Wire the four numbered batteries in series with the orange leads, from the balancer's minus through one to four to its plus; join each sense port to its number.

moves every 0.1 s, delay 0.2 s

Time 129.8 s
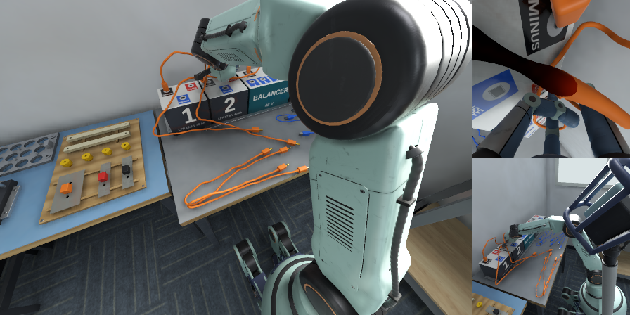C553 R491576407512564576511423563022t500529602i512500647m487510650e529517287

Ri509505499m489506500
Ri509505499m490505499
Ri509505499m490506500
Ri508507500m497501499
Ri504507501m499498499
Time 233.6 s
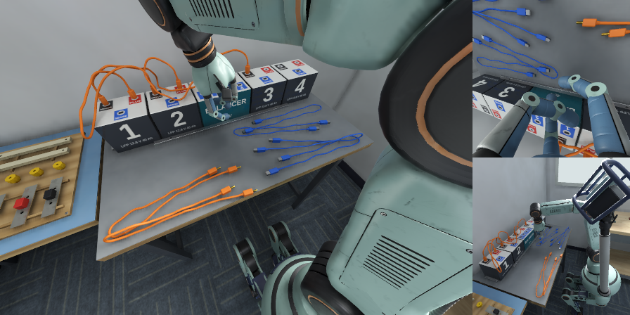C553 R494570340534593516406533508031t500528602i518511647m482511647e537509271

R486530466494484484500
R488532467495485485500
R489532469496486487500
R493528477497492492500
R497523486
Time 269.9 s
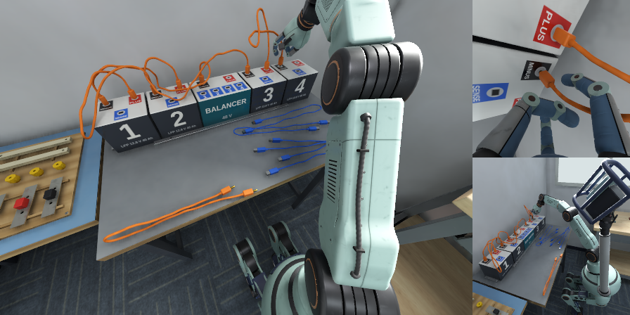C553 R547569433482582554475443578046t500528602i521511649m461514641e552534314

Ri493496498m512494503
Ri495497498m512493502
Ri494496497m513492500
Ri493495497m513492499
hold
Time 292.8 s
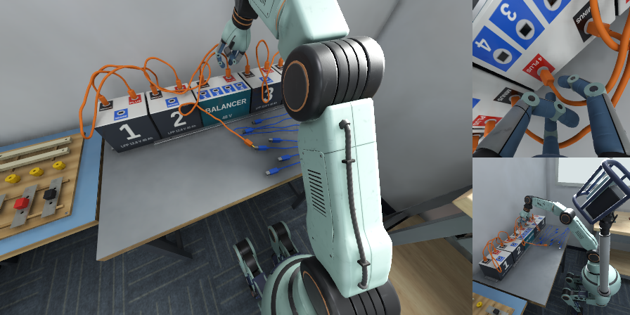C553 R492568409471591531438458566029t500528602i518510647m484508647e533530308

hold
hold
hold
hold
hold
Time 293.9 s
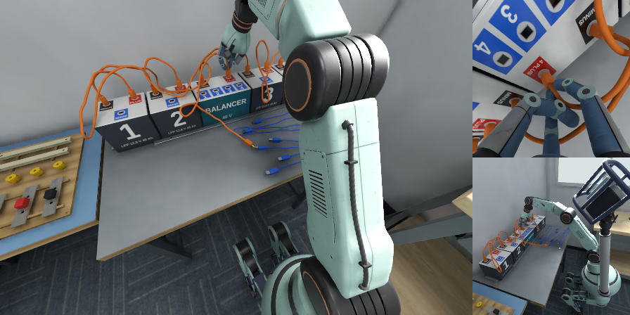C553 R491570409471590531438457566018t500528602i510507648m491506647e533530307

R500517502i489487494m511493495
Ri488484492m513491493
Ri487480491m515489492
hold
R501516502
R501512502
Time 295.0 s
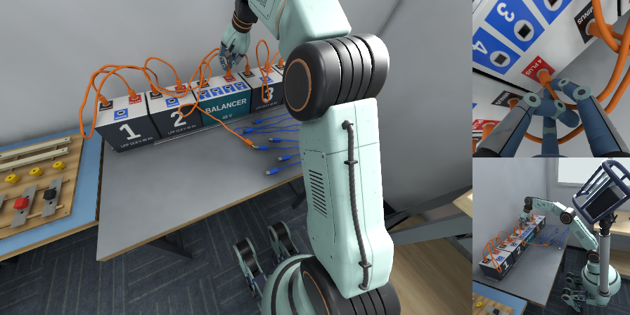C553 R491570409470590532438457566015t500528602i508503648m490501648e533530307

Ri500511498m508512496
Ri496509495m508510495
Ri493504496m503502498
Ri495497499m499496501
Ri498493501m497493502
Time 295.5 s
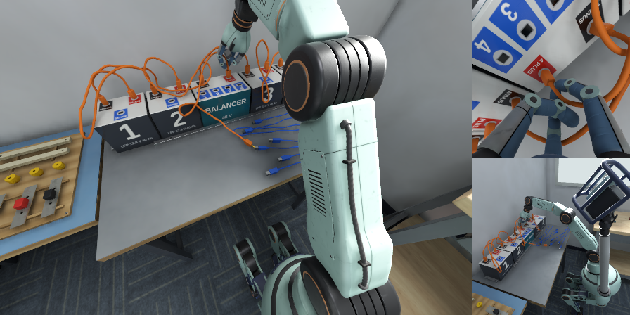C553 R492569409471591531438458566020t500528602i510511646m497511644e533530307

Ri505498501m492498501
Ri510502500m488503500
hold
hold
hold
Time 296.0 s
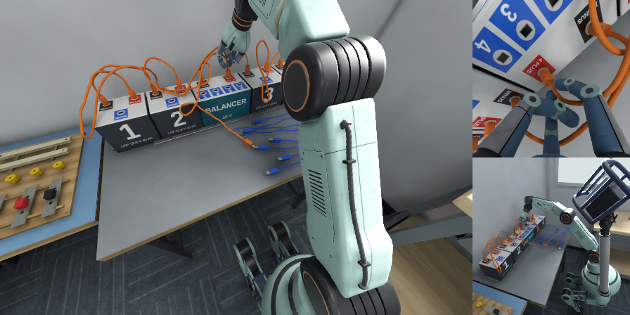C553 R492569409471591531438458566024t500528602i514509646m487508646e533530307

hold
hold
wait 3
R508497491
R516492482
R520481478
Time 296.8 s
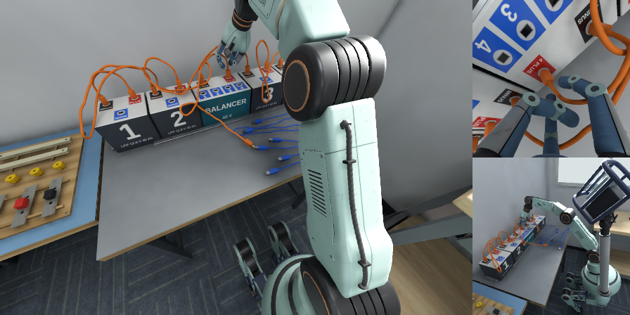C553 R492569409471591531438458566030t500528602i518510647m482510646e533530307

R517472480
R512463482
R507457482499500499500
R504460476496499496500
R503469468493498493500
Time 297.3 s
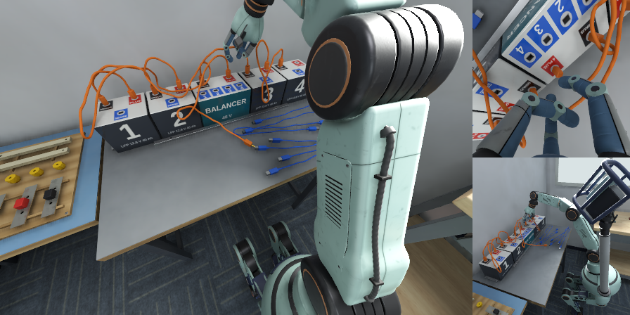C553 R500559400471591531438457566031t500528602i518511647m482510646e537521297

R501485461490497489500
R501500457488496486500
R500514456486495484500
R499525459485495483500
R498533464486496484500
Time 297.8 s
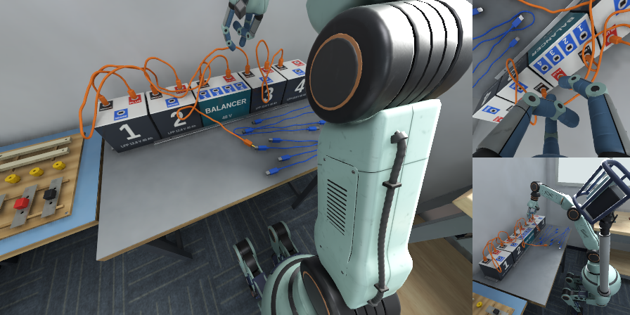C553 R502544380485597518430476567031t500528602i518511647m482510646e535519293

R498537467486496484500
R499540471486495484500
R498543476486495484500
R498545481486496484500
R498546485486496484500
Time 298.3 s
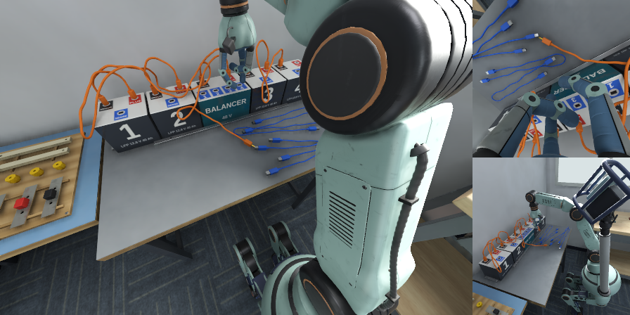C553 R503562360514599493423516562031t500528602i518511647m482510646e532517288

R498549491486496485500
R498547497488497486500
R499538501493498491500
R500527503
R501514502
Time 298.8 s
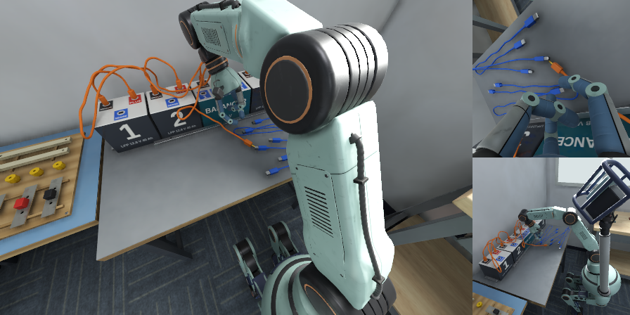C553 R503587353544585471429552548031t500528602i518511647m482510646e522526297

R500504501500500501500
hold
hold
Ri503502500m497502500
hold
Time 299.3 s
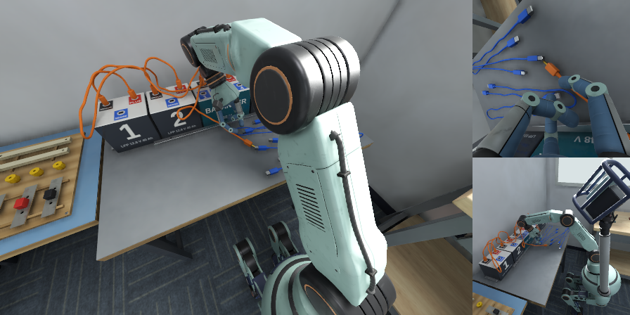C553 R503594353546584470430554546031t500528602i518511647m482510646e521528300

hold
hold
Ri501500500
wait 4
R505506495499499498500
R511512490498499497500
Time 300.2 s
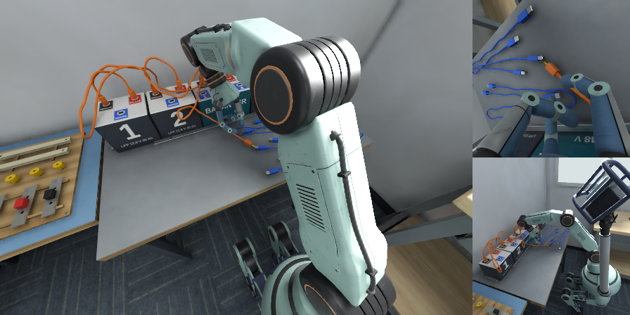C553 R503594353545584470430554546036t500528602i521512647m479512646e521528300

R515518487497499497500
R516523487497498496500
R512523490
R506517495
R502509498
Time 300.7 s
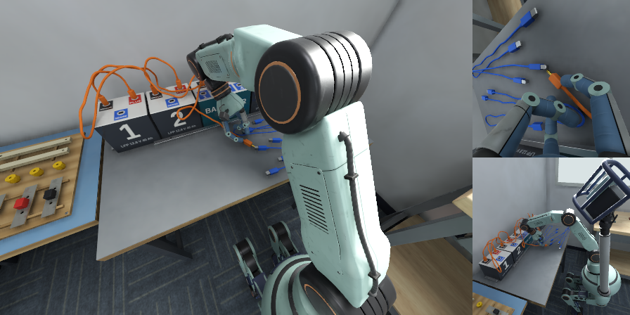C553 R509602349550580468432560543036t500528602i521512647m479512646e522526298

hold
R500500500
hold
Ri491495500m510495500
Ri489494500m511494500
Ri489494499m511494499
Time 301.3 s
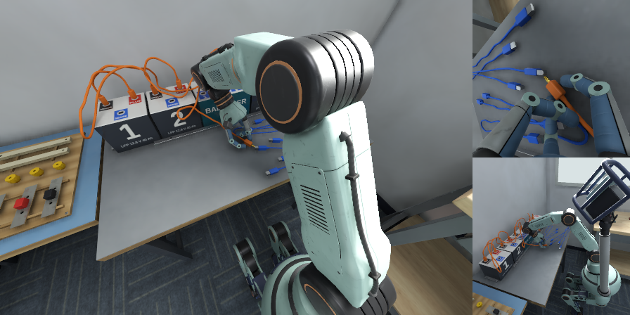C553 R510606347551580468432560542035t500528602i521512646m479512646e522526298

Ri487493497m513493497
Ri486493496m514493496
Ri484494495m515494495
Ri483496494m517496494
Ri483498493
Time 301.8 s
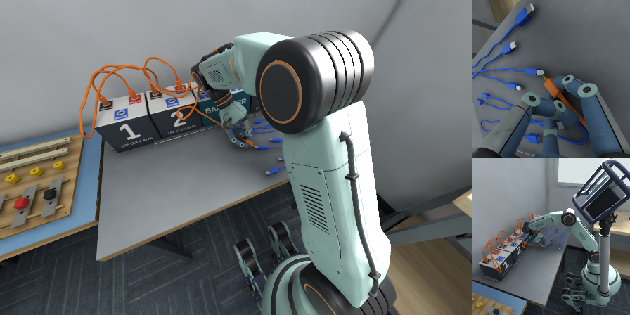C553 R510606347551580468432560542022t500528602i514504648m487504648e522526298

Rm517498493
hold
hold
hold
R503487499
R508473498
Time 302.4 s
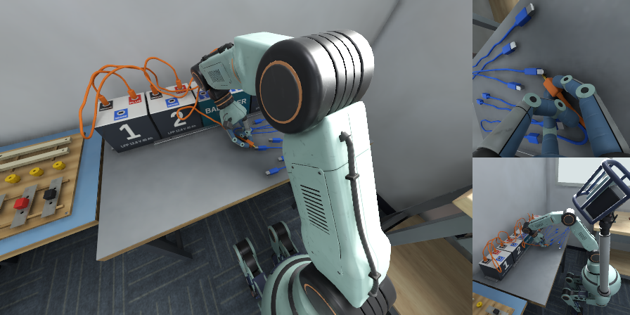C553 R510606347551580468432560542021t500528602i513503649m487503649e522526298

R513462499504502502500
R517455501508505504500
R522451504512508507500
R524454508515509508500
R527456513517510509500
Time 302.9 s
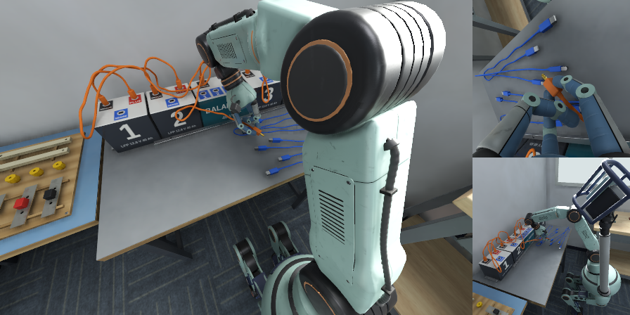C553 R517588347546585473432553550021t500528602i513503649m487503649e528519291

R528458517517510509500
R529462521517510509500
R530465525517510509500
R532469529517510509500
R532473532517510508500
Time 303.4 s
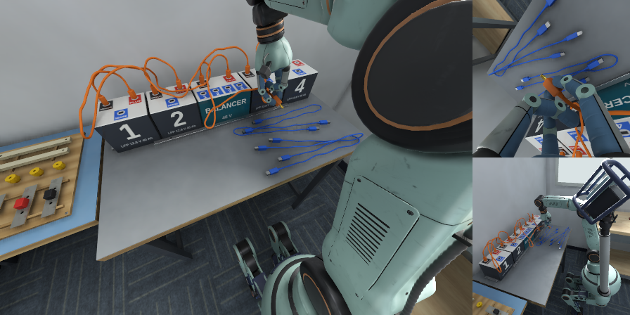C553 R531566357526596494437521575021t500528602i513503649m487504649e539511278

R531478534517510508500
R530481536517510509500
R530485538517510509500
R529489541517510509500
R527494543517510509500
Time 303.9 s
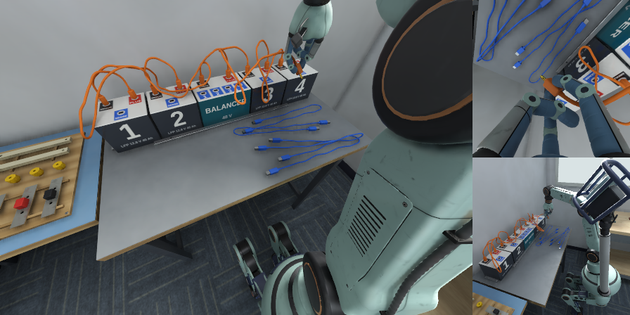C553 R546554374512598518450490586021t500528602i514502649m487505649e543510277

R525498544517510508500
R523501545518510508500
R521505547518510509500
R518510547518510509500
R515514548517510509500
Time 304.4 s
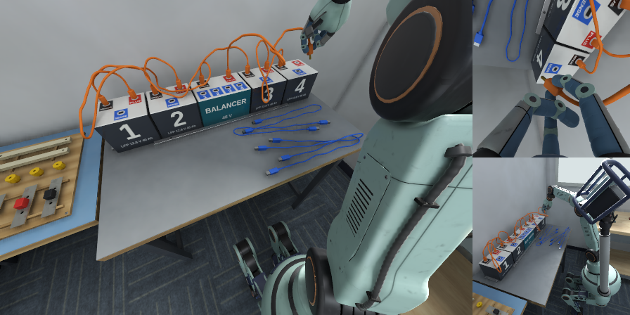C553 R561550401501587549474453584021t500528602i514502649m488506649e547513285

R511517547514508508500
R507521547511505506500
R503524547507503503500
R499526545
R497524537
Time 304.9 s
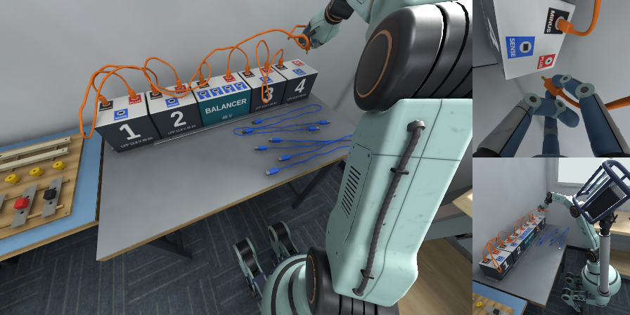C553 R568557425499573568493432573021t500528602i514501649m488506649e552520297

R496518524
R497509511
hold
hold
hold
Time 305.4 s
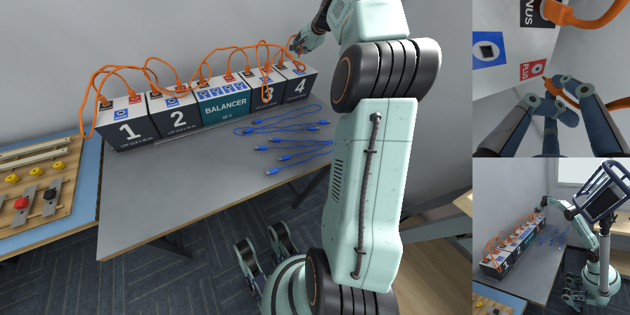C553 R567567442499571570494430571021t500528602i514501649m488506649e555532312

hold
hold
hold
R501502501498500505500
R502505501495500510500
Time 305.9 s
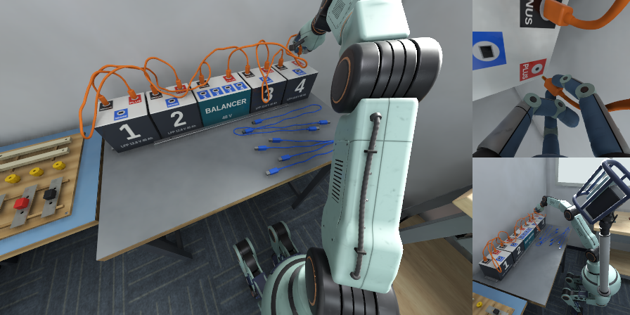C553 R567567442499571570494430571021t500528602i514501649m488506649e554532312

R503508500494500512500
R502507500495499511500
R502506500497499507500
R501507500
R500506500
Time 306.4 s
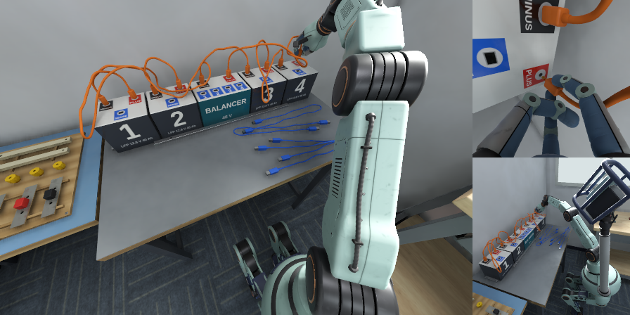C553 R568570441486576564505436577021t500528602i514501649m488506649e559537317

R500505500
hold
hold
hold
hold
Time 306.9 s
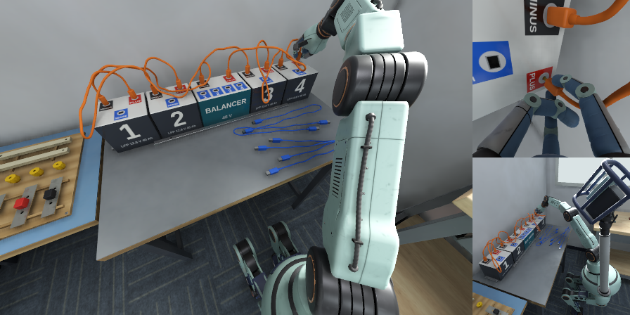C553 R568573442485576564505436577021t500528602i514501649m488506649e560538317

hold
hold
hold
R500505500
R500508500
R500510500
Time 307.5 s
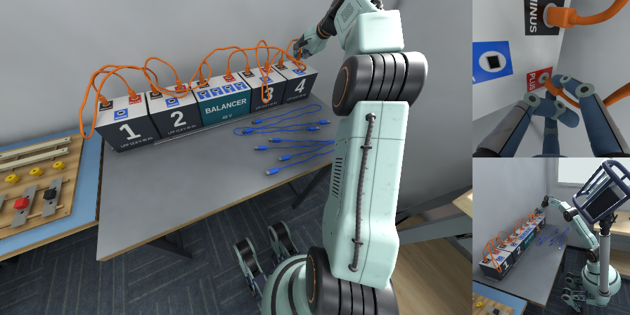C553 R568573441485576564505436577021t500528602i514501649m488506649e560538317

R500510501
R500509501
hold
hold
hold
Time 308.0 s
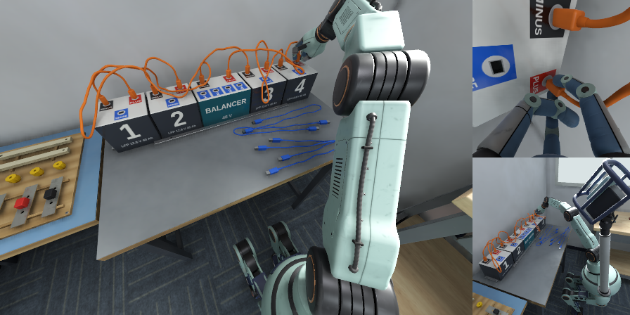C553 R568575442485575564505436576022t500528602i515503649m489509649e559537317

hold
Ri511507500m489507500
Ri509505499m491505499
Ri509505499m490505499
Ri508505500m492504500
Ri502505499m496501499
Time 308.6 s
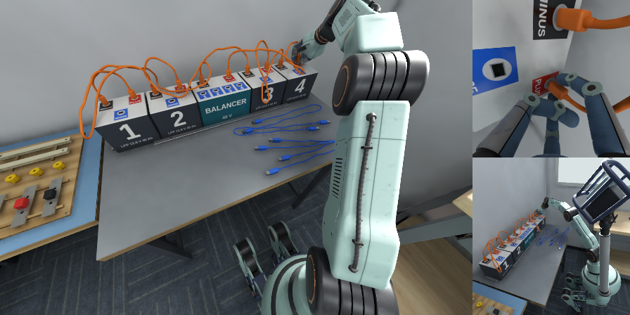C553 R568577441485576564505436577032t500528602i521507648m483513648e559537316

R500500500i500504499m498499499
Ri498503499
hold
hold
hold
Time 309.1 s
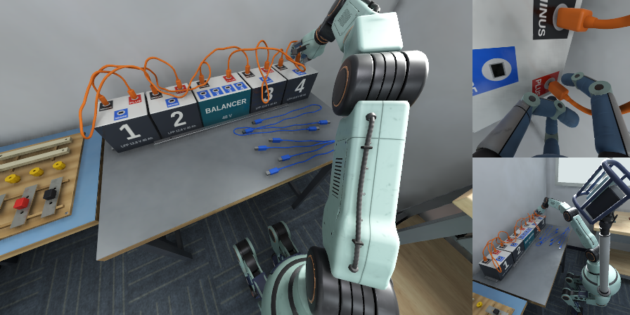C553 R568577442485576564505436577038t500528602i523513647m478514647e559537317

R500495500500498497500
R499491501501495495500
R499487502501492493500
R499484502501491492500
R500486502501492492500
R499490501501495495500
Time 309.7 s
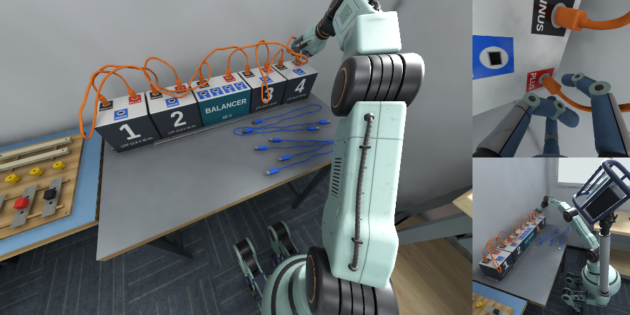C553 R568572442486576563493436576038t500528602i523513647m478513647e560538318

R499494500500497497500
R500498500500499499500
hold
hold
hold
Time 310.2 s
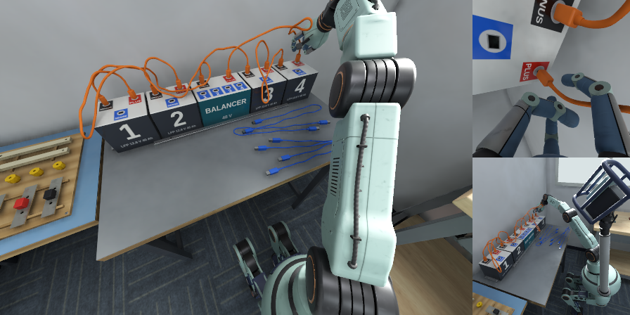C553 R568569442487577563484436575038t500528602i523513647m478513647e560541319

Ri497499499m503498499
Ri486493500m513492500
hold
Ri487493500m512492500
hold
hold
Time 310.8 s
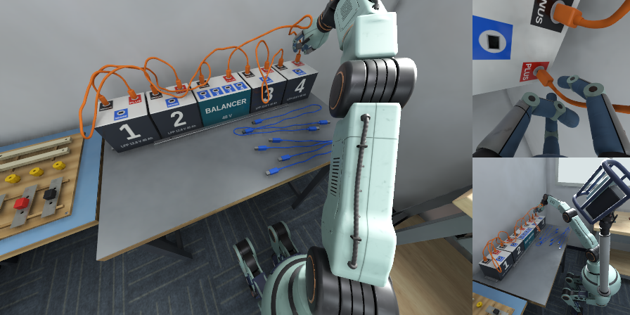C553 R568569442487576563484436575025t500528602i514508648m486508648e560541319

Ri497498499m503499499
hold
hold
hold
R500506500
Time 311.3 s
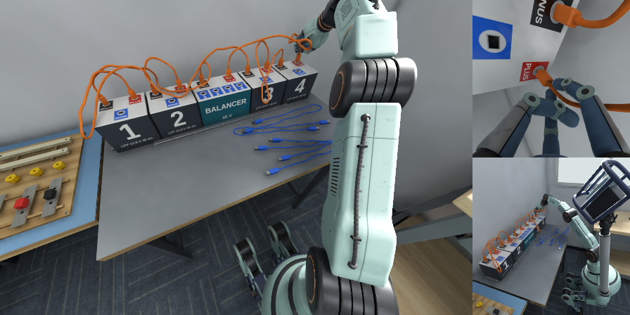C553 R568569442487576563484435575018t500528602i510506648m490505648e560541319

R500510500
R500512501i495497497m504498498
R500513501i493495496m506495497
R500516501i491491494m508492495
R500516501i489488493m509489494
